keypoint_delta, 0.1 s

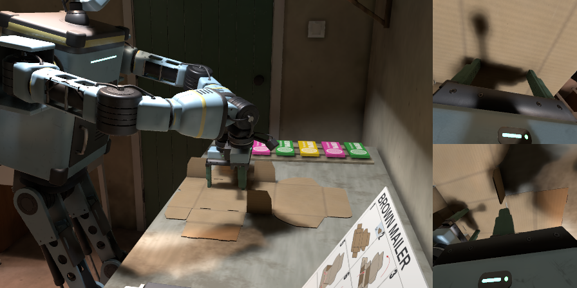R 70 456 1103, 4 98 18, -17 19 -97, 0. L 31 541 1289, 1 100 2, -98 0 19, 100. Base. Camera 556, 0 30 95, 100 0 0

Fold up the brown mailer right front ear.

R460498488499502493497501483 L497514500501503503509498500 B500500500
